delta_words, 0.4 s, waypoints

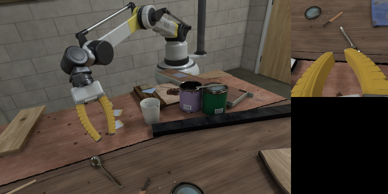R -156 318 375, 34 75 -57, -86 0 -51, 25. Camera 380, -6 47 88, 99 12 0

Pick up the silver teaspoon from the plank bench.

R right 2 down 32 near 71 tipnear 9 cw 6 tipleft 1 close 4
